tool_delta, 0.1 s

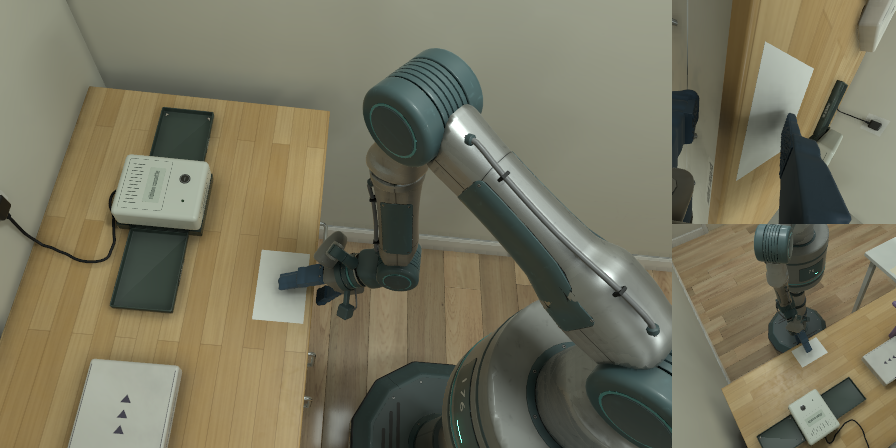R -19 1005 362, -80 60 6, -60 -80 4, 90. Camera 1021, 7 89 44, 100 -8 0

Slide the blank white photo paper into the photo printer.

R500489508496500500500
